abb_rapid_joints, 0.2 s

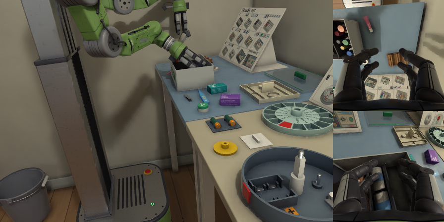R joints -53 -22 31 86 97 101 -55, 444 -46 880, 71 -36 -61, -31 -93 19, 47, tips 18 -32 147, 18 31 146, -18 32 147, -18 -32 147. L joints 15 -30 88 56 62 -150 -47, 440 291 995, 0 -1 -100, 8 100 -1, 45, tips 19 30 147, 18 -30 146, -18 -31 146, -18 31 147. Torso joints 777. Base. Camera 167 -1030 1147, 10 91 -41, 98 -16 -11
T_ROB_R: MoveAbsJ [-52.5,-22.5,30.9,85.7,96.7,101.3,-55.1], vmax, fine, tool0;
T_ROB_R: g_MoveTo 46.6;
T_ROB_R: Set_thumb [18.5,-31.6,146.6];
T_ROB_R: Set_index [18.4,31.0,146.5];
T_ROB_R: Set_middle [-18.4,31.6,146.9];
T_ROB_R: Set_ring [-18.4,-31.7,146.6];
T_ROB_L: MoveAbsJ [14.7,-30.2,88.0,55.8,62.2,-150.2,-47.4], vmax, fine, tool0;
T_ROB_L: g_MoveTo 44.7;
T_ROB_L: Set_thumb [18.9,30.5,146.6];
T_ROB_L: Set_index [18.4,-30.2,146.5];
T_ROB_L: Set_middle [-18.4,-31.0,146.3];
T_ROB_L: Set_ring [-18.4,31.0,146.9];
Set_torso [776.8];
Set_base [0.0,0.0,0.0];

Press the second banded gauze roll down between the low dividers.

T_ROB_R: MoveAbsJ [-52.5,-21.8,30.0,84.5,97.1,100.2,-53.6], vmax, fine, tool0;
T_ROB_R: g_MoveTo 46.5;
T_ROB_R: Set_thumb [18.5,-31.9,147.2];
T_ROB_R: Set_index [18.4,31.3,146.5];
T_ROB_R: Set_middle [-18.4,31.5,146.9];
T_ROB_R: Set_ring [-18.4,-31.8,146.6];
T_ROB_L: MoveAbsJ [14.7,-30.2,87.9,55.7,62.2,-150.2,-47.4], vmax, fine, tool0;
T_ROB_L: g_MoveTo 44.6;
T_ROB_L: Set_thumb [18.9,30.6,146.6];
T_ROB_L: Set_index [18.4,-30.4,146.5];
T_ROB_L: Set_middle [-18.4,-31.2,146.3];
T_ROB_L: Set_ring [-18.4,31.0,147.0];
